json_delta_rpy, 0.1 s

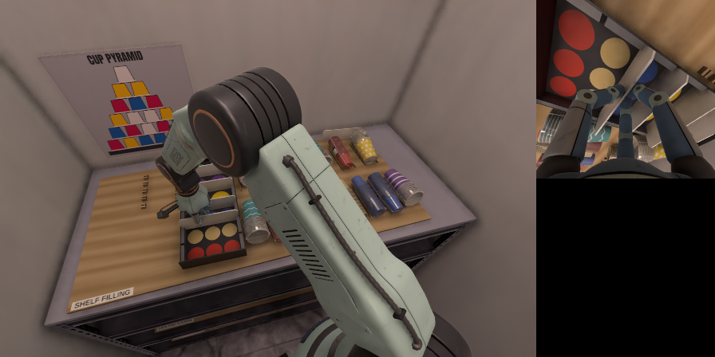R 507 198 78, 4 -1 -100, 98 -20 4, 0, tips 0 -10 146, 5 3 146, -5 3 146. Base. Camera 40 177 737, 59 -28 -75, -43 -90 0

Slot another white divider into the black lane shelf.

{"arm": {"position": {"x": 0.0, "y": -0.4, "z": -1.6}, "grip": 0.14}}
